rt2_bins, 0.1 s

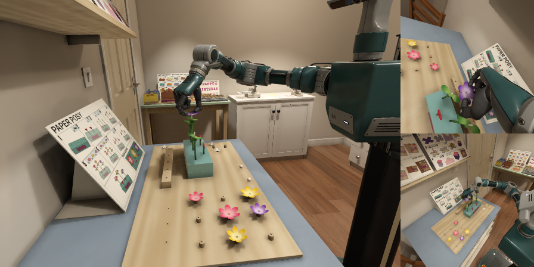R 577 -27 225, -1 1 -100, 63 77 0, 20, tips 16 22 107, 17 70 108, 7 44 71, -10 40 63, -22 40 57. Base. Camera 490 691 404, 7 -94 -32, -100 -7 -3

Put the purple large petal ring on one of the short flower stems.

0 130 109 131 129 128 124 206 128 128 128 128 128 128 128 128 128 128 128 128 128 128 128 128 128 128
